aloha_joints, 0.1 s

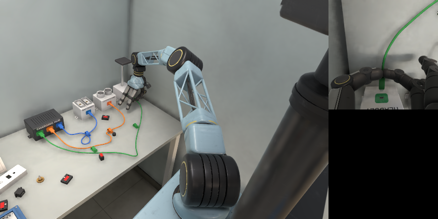R joints 50 74 36 50 -35 68 -107, 777 -519 39, -3 7 -100, 8 99 7, 0, tips 0 -13 158, 30 94 177, 0 8 161, -30 107 171. Torso joints 538. Base. Camera -37 425 879, 43 -69 -58, -79 -60 12
[0.880, 1.294, 0.623, 0.877, -0.607, 1.187, -1.874, 0.00, 0.000, -0.013, 0.158, 0.030, 0.094, 0.177, 0.000, 0.008, 0.161, -0.030, 0.107, 0.171, 0.538, 0.000, 0.000, 0.000]

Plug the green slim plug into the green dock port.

[0.870, 1.310, 0.626, 0.840, -0.602, 1.211, -1.885, 0.00, 0.000, 0.002, 0.148, 0.030, 0.094, 0.177, 0.000, -0.016, 0.144, -0.030, 0.108, 0.170, 0.538, 0.000, 0.000, 0.000]
